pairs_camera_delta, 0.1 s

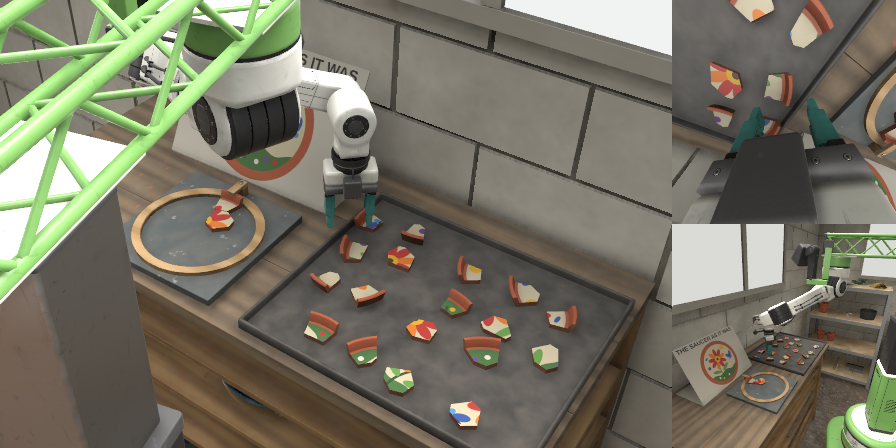R 25 -12 1644, -1 78 63, -99 6 -9, 62. Base. Camera 1970, 1 -77 -63

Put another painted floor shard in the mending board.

position x=+56 y=+15 z=-7 rotation rx=-0.1 ry=+3.7 rz=+3.0
